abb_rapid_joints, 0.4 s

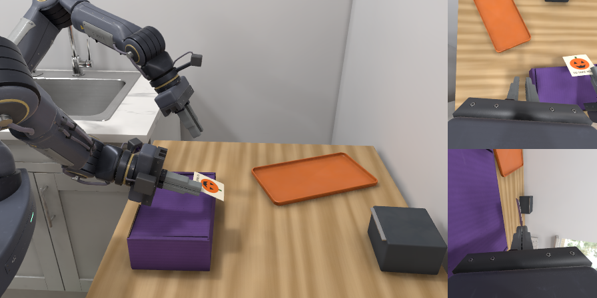R joints -5 45 26 121 44 -77 42, 553 -90 141, 93 -19 -30, 31 -1 95, 0. L joints 21 39 54 93 116 -54 32, 576 106 173, 46 -17 -87, -34 -94 1, 13. Torso joints 531. Base. Camera 504 -752 596, 14 86 -48, 99 -16 0
T_ROB_R: MoveAbsJ [-5.3,45.4,26.5,120.8,44.1,-77.5,41.5], vmax, fine, tool0;
T_ROB_R: g_MoveTo 0.0;
T_ROB_L: MoveAbsJ [21.0,38.7,53.9,93.2,115.9,-53.6,32.3], vmax, fine, tool0;
T_ROB_L: g_MoveTo 12.9;
Set_torso [531.2];
Set_base [0.0,0.0,0.0];

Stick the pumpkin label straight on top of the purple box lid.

T_ROB_R: MoveAbsJ [-9.9,46.1,31.7,129.8,51.0,-87.8,48.6], vmax, fine, tool0;
T_ROB_L: MoveAbsJ [0.6,49.9,48.8,76.6,121.1,-74.9,40.0], vmax, fine, tool0;
Set_torso [530.0];
Set_base [-0.1,0.0,0.0];
